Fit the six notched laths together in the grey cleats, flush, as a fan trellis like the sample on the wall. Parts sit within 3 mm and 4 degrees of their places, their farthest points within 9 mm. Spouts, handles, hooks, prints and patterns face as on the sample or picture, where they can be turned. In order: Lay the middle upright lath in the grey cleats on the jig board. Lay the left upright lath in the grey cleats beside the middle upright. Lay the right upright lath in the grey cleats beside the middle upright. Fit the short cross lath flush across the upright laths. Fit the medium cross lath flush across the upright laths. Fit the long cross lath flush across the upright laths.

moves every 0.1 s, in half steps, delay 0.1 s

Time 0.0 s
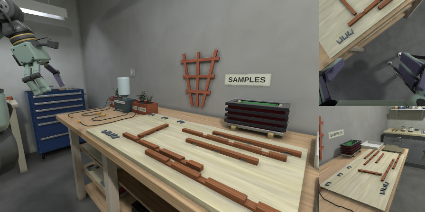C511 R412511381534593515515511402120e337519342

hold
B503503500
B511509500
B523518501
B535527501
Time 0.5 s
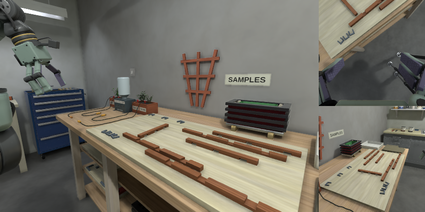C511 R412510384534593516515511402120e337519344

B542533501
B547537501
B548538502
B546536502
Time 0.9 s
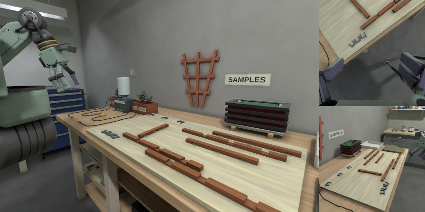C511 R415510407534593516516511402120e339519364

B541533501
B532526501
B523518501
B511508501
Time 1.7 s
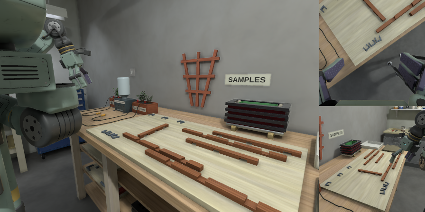C511 R417510429534593516516511402120e342519389

hold
hold
R508500502500506500460e500496500
R517500506499514502460e504484505
R527500505499524502460e508474507
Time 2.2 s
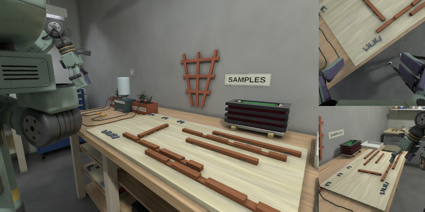C511 R417511429534593515515511402120e342519389

R533502504499530502460e511468509
R539504500500534504460e510460503
R543504498500538504460e513450501
R546504497501540503460e514448499
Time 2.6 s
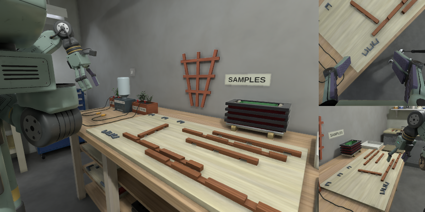C511 R424511430534594508495510401093e344513391

R544504496499542502460e520460514
R544506494501540503463
R545508492501540503500
R543510491501540503500
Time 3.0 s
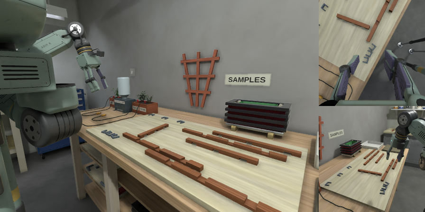C511 R433512429533595498466509406056e348505394

R543508491500542504500
R543510491501540503500
R544510489502540504500
R542512488502540504500
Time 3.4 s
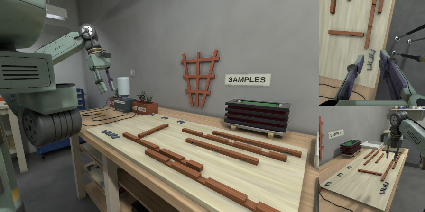C511 R442514427528595489441509420037e355505406

R542512488502540504500e534482532
R543514486501540503500e530472520
R542512485501540503500e534476525
R541512483502542501500
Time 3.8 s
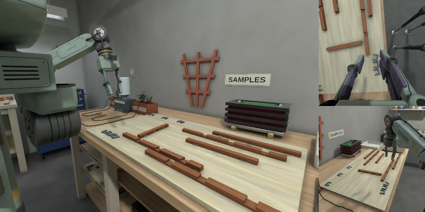C511 R451516425522596484420508440037e362502413

R542514485503542502500
R541516483503540502500
R542516481503540502500
R540518480503540502500
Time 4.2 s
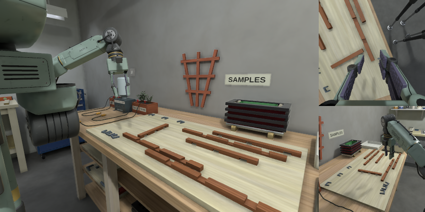C511 R459519421514597480406507466037e371502422

R540518480503540502500
R541518478503540502500
R540516477503540499500
R538518476503540499500
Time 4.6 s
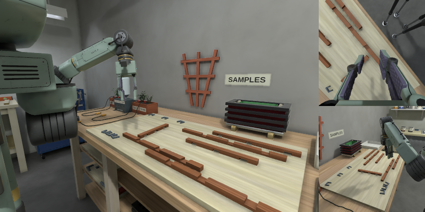C511 R468523417507598479400506494037e382503430

R538518476504540500500e545484515
R539518474504540500500e539468505
R540518473504540500500e546476509
R541520471503540499500e554496519
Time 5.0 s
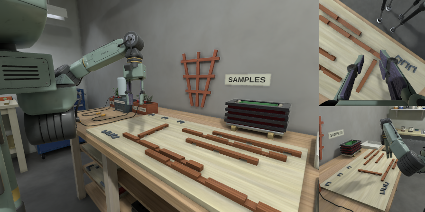C511 R475526412501598481403505523037e392500434

R538520472503540499500
R537520469504542498500
R537520469504540498500
R539520467503538499500
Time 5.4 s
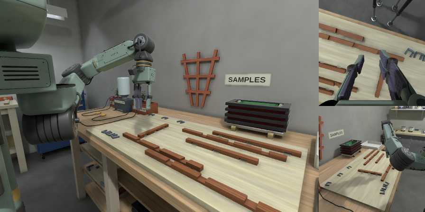C511 R484531406496599484414504551037e404500438

R539520467503540499500
R540520465504540498500
R538522464504540498500
R536520463502540497500
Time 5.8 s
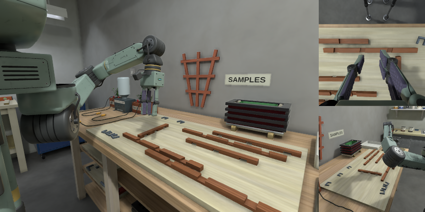C511 R492535399492599488432503573037e418502441

R537520462502542497500e561506504
R537520462502540497500
R537522462502540497500
R538522457502540497500e551484489
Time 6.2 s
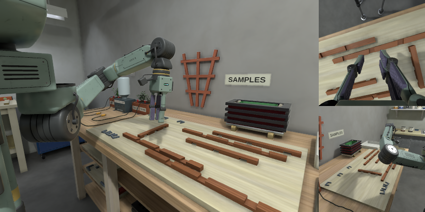C511 R499539391491599492455503589037e430503441

R538520457502540497500e547472484
R536518456502540497500e549486488
R536520456500542496500e560506490
R536522456500540496500
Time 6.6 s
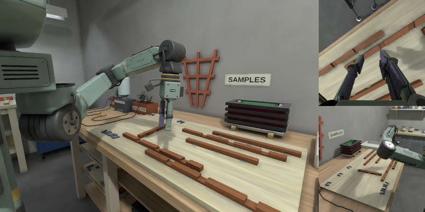C511 R507543382491600496483502598037e442501439

R537520454500540496500
R535518453500540496500
R536518452500540496500
R537518450500540496500
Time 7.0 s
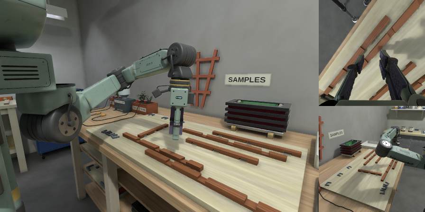C511 R514548373493600499512502599037e455504436

R534518451500540496500e556510478
R534518448499540495500e551508477
R535518446499540495500
R535518446499540495500
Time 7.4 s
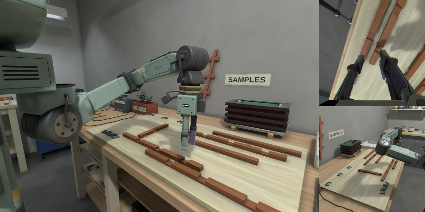C511 R521551363496600501540501592037e467506431

R533518445499540497500
R528514449499534497500
R523510458498526496500
R515508467498520496500
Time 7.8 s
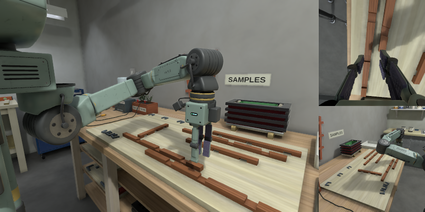C511 R528555352498600501563500577037e479509425

R509506477498514499500
R504502489
hold
R500500500
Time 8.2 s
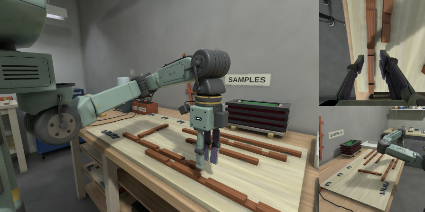C511 R530556347499600500571500570037e483510422

hold
R500502500
R497508501
R495516501e494502506
R493526503e493504508
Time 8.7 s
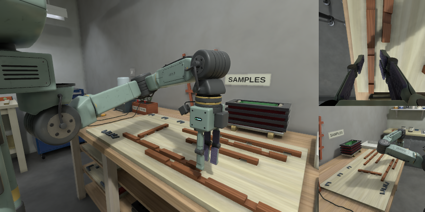C511 R530557346500600500571500571037e483511422

R495534501501498498500
R497544501
R500550500
R500540500
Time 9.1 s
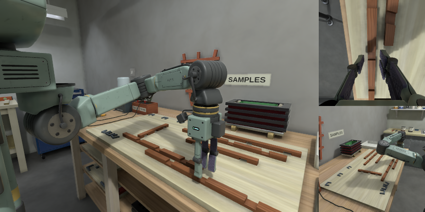C511 R529563347500600500570499571037e482513423

R500522500
R500508500
hold
hold
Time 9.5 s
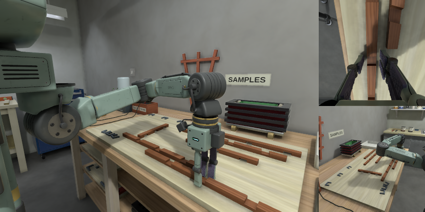C511 R529569347500600500570500571037e483516424

hold
R500500500500500500463
hold
hold
hold
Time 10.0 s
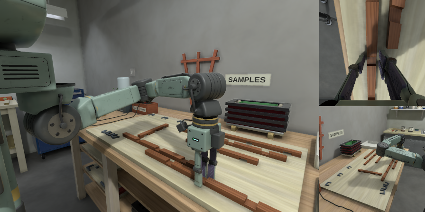C511 R529569347500600500570499571030e483516424

hold
hold
hold
hold
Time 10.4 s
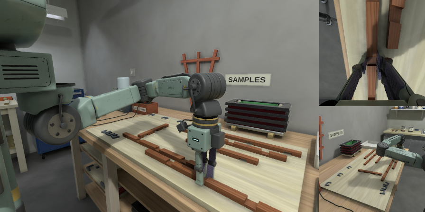C511 R529569347500600500570499571021e483516424

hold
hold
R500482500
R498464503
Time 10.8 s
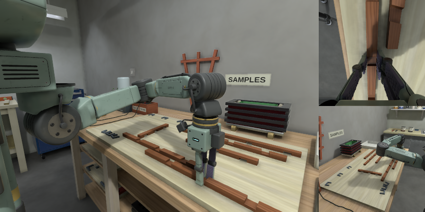C511 R529569347500600500570500571021e483516424

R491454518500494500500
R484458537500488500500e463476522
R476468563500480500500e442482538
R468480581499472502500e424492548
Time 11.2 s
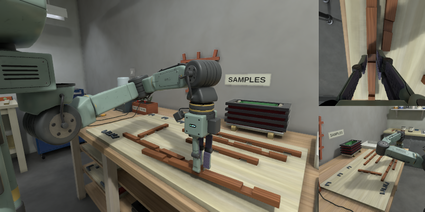C511 R527560352501600500566499575022e479513426

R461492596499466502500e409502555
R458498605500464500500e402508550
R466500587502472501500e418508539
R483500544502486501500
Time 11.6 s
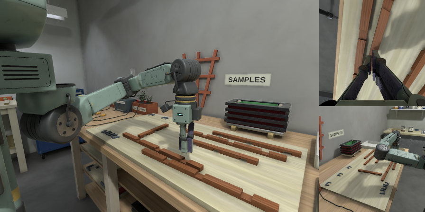C511 R519559372501600500547500588000e461512436

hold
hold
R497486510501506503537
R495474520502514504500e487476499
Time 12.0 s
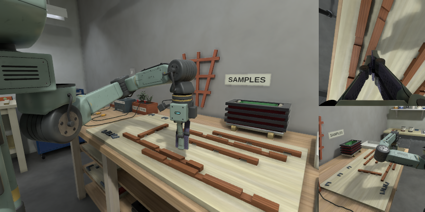C511 R518559375500600500544500590000e456513438

R493474531503522507500e475460499
R491482539505528508500e478468498
R487492548507532511500e478480501
R485498552509536512500e475472499
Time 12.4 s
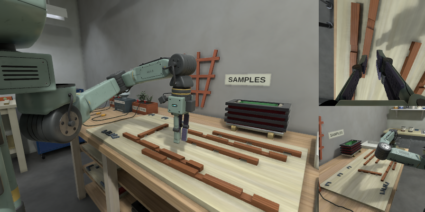C511 R516554382496600503558500582026e452507438

R483500555510540511500e472474500
R481498554511540509500e475488503
R481500554511538509500e480502506
R483502555511538509500e474486501
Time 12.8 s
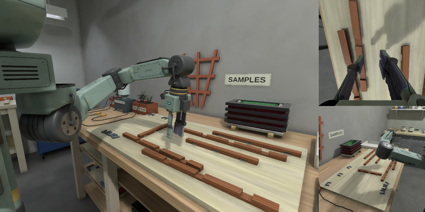C511 R513554393491599512578500563037e447504439

R482500552512538507500e465468495
R481500554515538507500e464474497
R480498553515538507500e466492503
R481500554513538506500e464504506
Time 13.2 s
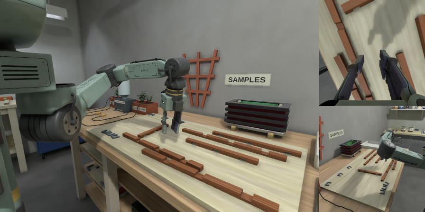C511 R509554404490597523592500539037e440500439

R481500551514538504500e458506507
R480500553514540504500e454506507
R481498551515538502500e449506507
R480498553513538501500e440510506
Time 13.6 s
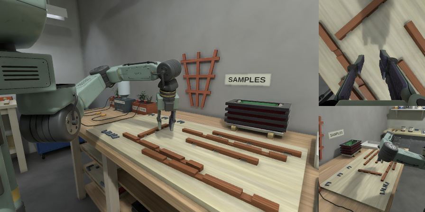C511 R505554415496594534599500512037e432501440

R478500552513538501500e437514504
R477500554514538499500e428518503
R476500551515538498500e423520500
R477500549514538497500e419522495
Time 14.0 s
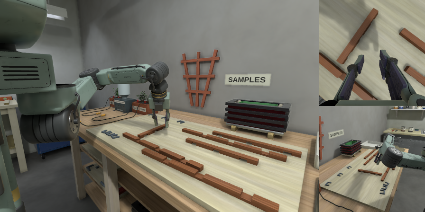C511 R501554426507590543599500486037e419504441

R476500551514538497500
R476500551514538497500
R474500550513538494500
R476502548513538494500
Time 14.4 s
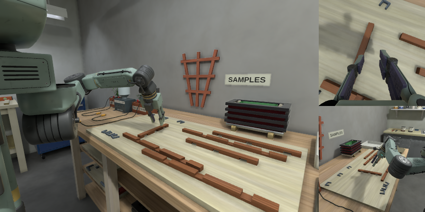C511 R496554436521585548591500459037e401510440

R478508545510534495500
R481512535509528496500
R486514524507518497500
R492510514504512498500
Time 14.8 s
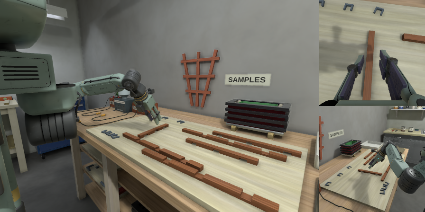C511 R492555445535581547580500440037e384520435

R496506507
hold
hold
hold
R503518502
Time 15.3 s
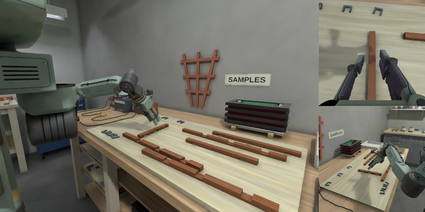C511 R491557446538580547578500437037e380523434

R505536503
R503546502500502500500
R500542500
R498530499
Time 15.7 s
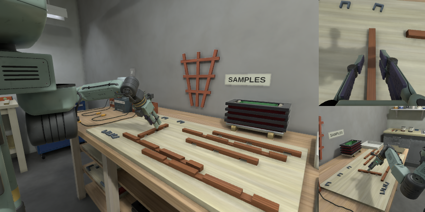C511 R491562446538580546578500437037e380526434

R500518500
R500508500
hold
hold
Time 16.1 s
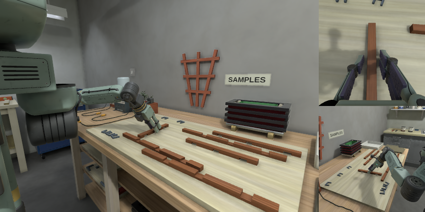C511 R491567446538580546577500437037e380529434

R500500500500500500463
hold
hold
hold
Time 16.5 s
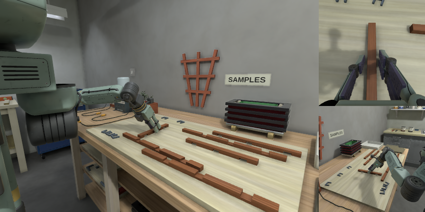C511 R491567446538580546577500437030e380529434

hold
hold
hold
hold
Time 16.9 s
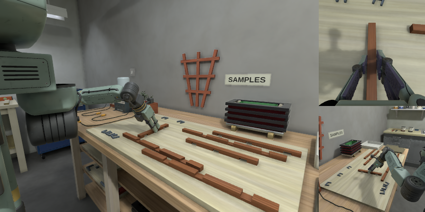C511 R491567446538580546577500437021e380529434

hold
hold
R500482500
R507466497e510472503
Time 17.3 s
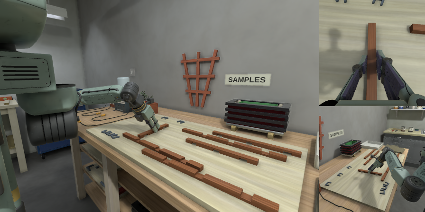C511 R491567446538580546577500437021e380529434

R537464481
R570474465
R577496462
R564510468
